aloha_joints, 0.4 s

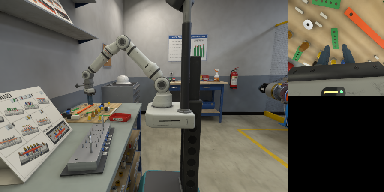R joints 4 37 96 0 47 -47, 629 -34 85, 0 1 -100, 68 -73 0, 32. Torso joints 527. Base. Camera 89 1102 347, 9 -98 -18, -100 -9 -2
[0.062, 0.649, 1.670, 0.007, 0.820, -0.819, 0.29, 0.527, 0.000, 0.000, 0.000]

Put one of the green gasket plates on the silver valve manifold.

[0.059, 0.659, 1.656, 0.007, 0.825, -0.825, 0.29, 0.527, 0.000, 0.000, 0.000]
